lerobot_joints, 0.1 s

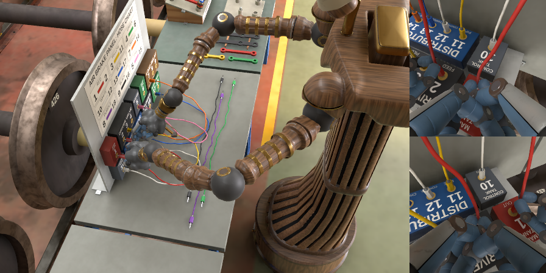R joints 6 90 -111 80 53 -43 60, 851 210 201, 57 36 -74, 58 47 67, 0, tips 0 27 134, -29 1 101, 1 14 177, -13 -1 181. L joints 58 93 -113 95 82 -24 6, 850 308 200, 58 -35 -74, -58 46 -68, 0, tips 0 -27 134, -30 -1 100, 1 -14 177, -14 0 181. Torso joints 439. Base. Camera 221 1337 1705, 17 -62 -77, -98 -22 -4
{"right_j1.pos": 6.5, "right_j2.pos": 90.2, "right_j3.pos": -110.6, "right_j4.pos": 80.0, "right_j5.pos": 53.3, "right_j6.pos": -42.7, "right_j7.pos": 59.6, "right_grip.pos": 0, "right_thumb_x.pos": 0.0, "right_thumb_y.pos": 27.1, "right_thumb_z.pos": 134.0, "right_index_x.pos": -29.1, "right_index_y.pos": 1.4, "right_index_z.pos": 100.8, "right_middle_x.pos": 0.5, "right_middle_y.pos": 13.8, "right_middle_z.pos": 177.2, "right_ring_x.pos": -12.9, "right_ring_y.pos": -0.6, "right_ring_z.pos": 180.5, "left_j1.pos": 57.7, "left_j2.pos": 93.0, "left_j3.pos": -113.0, "left_j4.pos": 95.1, "left_j5.pos": 82.3, "left_j6.pos": -24.4, "left_j7.pos": 6.4, "left_grip.pos": 0, "left_thumb_x.pos": 0.0, "left_thumb_y.pos": -27.3, "left_thumb_z.pos": 133.9, "left_index_x.pos": -29.5, "left_index_y.pos": -1.4, "left_index_z.pos": 100.0, "left_middle_x.pos": 1.1, "left_middle_y.pos": -13.9, "left_middle_z.pos": 177.2, "left_ring_x.pos": -13.8, "left_ring_y.pos": 0.2, "left_ring_z.pos": 180.7, "t1.pos": 439.4, "forward.pos": 0.0, "left.pos": 0.0, "turn_left.pos": 0.0}

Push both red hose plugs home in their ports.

{"right_j1.pos": 6.1, "right_j2.pos": 90.0, "right_j3.pos": -110.4, "right_j4.pos": 78.3, "right_j5.pos": 54.5, "right_j6.pos": -42.0, "right_j7.pos": 57.9, "right_grip.pos": 0, "right_thumb_x.pos": 0.0, "right_thumb_y.pos": 34.1, "right_thumb_z.pos": 121.0, "right_index_x.pos": -25.4, "right_index_y.pos": 0.0, "right_index_z.pos": 113.9, "right_middle_x.pos": -0.2, "right_middle_y.pos": 1.6, "right_middle_z.pos": 170.8, "right_ring_x.pos": -9.9, "right_ring_y.pos": -0.3, "right_ring_z.pos": 179.2, "left_j1.pos": 57.0, "left_j2.pos": 92.6, "left_j3.pos": -112.5, "left_j4.pos": 93.5, "left_j5.pos": 84.3, "left_j6.pos": -24.8, "left_j7.pos": 4.2, "left_grip.pos": 0, "left_thumb_x.pos": 0.0, "left_thumb_y.pos": -34.0, "left_thumb_z.pos": 121.4, "left_index_x.pos": -25.5, "left_index_y.pos": 0.0, "left_index_z.pos": 113.0, "left_middle_x.pos": 0.0, "left_middle_y.pos": -2.7, "left_middle_z.pos": 171.3, "left_ring_x.pos": -10.0, "left_ring_y.pos": -0.2, "left_ring_z.pos": 179.1, "t1.pos": 439.3, "forward.pos": 0.1, "left.pos": 0.0, "turn_left.pos": 0.0}
